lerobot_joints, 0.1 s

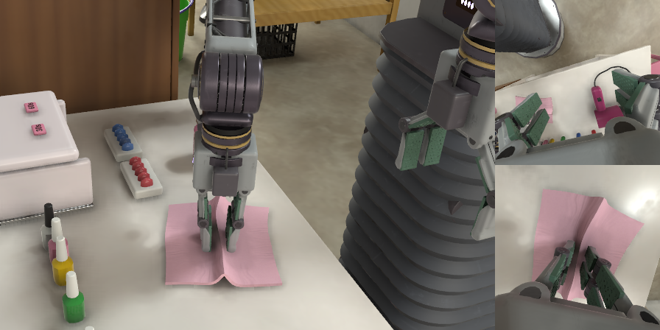R joints 81 11 -96 79 82 -81 -1, 567 65 22, 1 0 -100, -94 35 -1, 21. L joints 102 79 -88 126 -80 100 -133, 428 332 234, 0 0 -100, 0 100 0, 112. Torso joints 260. Camera 871 748 618, -37 -75 -54, -91 40 7
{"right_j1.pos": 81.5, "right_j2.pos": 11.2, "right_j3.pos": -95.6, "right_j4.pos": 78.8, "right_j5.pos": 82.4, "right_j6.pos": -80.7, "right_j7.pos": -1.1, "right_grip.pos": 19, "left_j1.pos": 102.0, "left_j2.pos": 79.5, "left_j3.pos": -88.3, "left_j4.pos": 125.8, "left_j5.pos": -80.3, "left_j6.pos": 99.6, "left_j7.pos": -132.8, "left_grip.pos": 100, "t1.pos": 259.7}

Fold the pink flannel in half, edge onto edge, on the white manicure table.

{"right_j1.pos": 81.1, "right_j2.pos": 11.2, "right_j3.pos": -95.8, "right_j4.pos": 78.3, "right_j5.pos": 82.2, "right_j6.pos": -80.3, "right_j7.pos": -1.5, "right_grip.pos": 10, "left_j1.pos": 102.0, "left_j2.pos": 79.4, "left_j3.pos": -88.2, "left_j4.pos": 125.7, "left_j5.pos": -80.3, "left_j6.pos": 99.6, "left_j7.pos": -132.8, "left_grip.pos": 100, "t1.pos": 259.5}
